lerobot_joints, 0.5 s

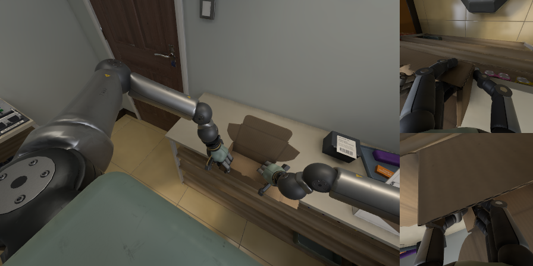R joints 79 37 -108 118 -49 -51 79, 525 -85 829, 58 16 -80, 13 95 28, 0, tips 0 -6 141, 23 10 147, 0 7 148, -23 5 147. L joints 89 45 -114 117 -48 -9 66, 451 106 826, 9 -34 -94, 3 94 -34, 9, tips 0 21 146, 23 -25 148, 0 -6 143, -23 -6 142. Torso joints 726. Base. Head 30 50. Camera 120 38 1448, 55 32 -77, 50 -87 0
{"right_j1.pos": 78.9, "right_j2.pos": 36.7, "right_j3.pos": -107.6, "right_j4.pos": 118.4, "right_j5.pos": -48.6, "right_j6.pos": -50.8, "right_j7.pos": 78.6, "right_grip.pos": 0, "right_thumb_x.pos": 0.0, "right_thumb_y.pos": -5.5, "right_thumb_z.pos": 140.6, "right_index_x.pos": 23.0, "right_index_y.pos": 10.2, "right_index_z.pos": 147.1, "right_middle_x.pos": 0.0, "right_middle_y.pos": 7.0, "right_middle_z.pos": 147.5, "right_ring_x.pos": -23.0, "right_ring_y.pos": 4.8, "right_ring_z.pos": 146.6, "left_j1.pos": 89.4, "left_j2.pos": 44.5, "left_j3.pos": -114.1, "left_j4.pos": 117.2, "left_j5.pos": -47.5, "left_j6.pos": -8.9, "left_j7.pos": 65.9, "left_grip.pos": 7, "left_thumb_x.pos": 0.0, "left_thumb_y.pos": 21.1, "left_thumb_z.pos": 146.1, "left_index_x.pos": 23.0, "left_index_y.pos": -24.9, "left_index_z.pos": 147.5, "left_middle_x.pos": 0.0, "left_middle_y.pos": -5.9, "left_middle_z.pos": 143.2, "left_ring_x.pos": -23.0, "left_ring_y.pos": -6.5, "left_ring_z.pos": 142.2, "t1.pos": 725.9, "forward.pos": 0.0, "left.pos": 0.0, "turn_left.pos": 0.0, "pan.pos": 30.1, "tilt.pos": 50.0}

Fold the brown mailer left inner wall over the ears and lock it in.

{"right_j1.pos": 78.4, "right_j2.pos": 36.3, "right_j3.pos": -108.3, "right_j4.pos": 117.3, "right_j5.pos": -48.3, "right_j6.pos": -50.3, "right_j7.pos": 77.6, "right_grip.pos": 0, "right_thumb_x.pos": 0.0, "right_thumb_y.pos": 17.0, "right_thumb_z.pos": 127.3, "right_index_x.pos": 23.0, "right_index_y.pos": -8.7, "right_index_z.pos": 138.5, "right_middle_x.pos": 0.0, "right_middle_y.pos": -12.9, "right_middle_z.pos": 137.8, "right_ring_x.pos": -23.0, "right_ring_y.pos": -12.4, "right_ring_z.pos": 138.0, "left_j1.pos": 89.6, "left_j2.pos": 45.1, "left_j3.pos": -114.1, "left_j4.pos": 117.4, "left_j5.pos": -47.8, "left_j6.pos": -8.7, "left_j7.pos": 66.1, "left_grip.pos": 0, "left_thumb_x.pos": 0.0, "left_thumb_y.pos": -5.9, "left_thumb_z.pos": 137.3, "left_index_x.pos": 23.0, "left_index_y.pos": -13.9, "left_index_z.pos": 144.4, "left_middle_x.pos": 0.0, "left_middle_y.pos": 10.1, "left_middle_z.pos": 134.2, "left_ring_x.pos": -23.0, "left_ring_y.pos": -23.5, "left_ring_z.pos": 142.7, "t1.pos": 725.3, "forward.pos": 0.0, "left.pos": 0.1, "turn_left.pos": 0.0, "pan.pos": 30.1, "tilt.pos": 50.0}
